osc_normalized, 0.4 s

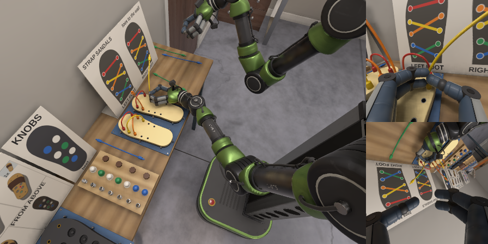R 542 -281 1086, 44 72 -54, -64 67 37, 26, tips 0 -22 129, 12 21 131, -12 21 131. L 630 -94 874, 95 30 -8, 28 -94 -19, 0, tips 0 8 129, 12 -5 131, -12 -7 132. Base. Camera 304 363 1586, 16 -46 -87, -93 -37 3

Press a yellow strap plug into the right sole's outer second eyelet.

[0.003, 0.000, -0.001, 0.000, 0.000, 0.000, 0.37, 0.000, -0.044, 0.000, 0.000, 0.039, 0.000, 0.000, 0.042, 0.001, 0.000, -0.001, 0.049, 0.000, 0.000, 0.000, 0.81, 0.000, 0.102, 0.022, 0.000, -0.109, 0.018, 0.000, -0.103, 0.014, 0.000, 0.000, 0.000]
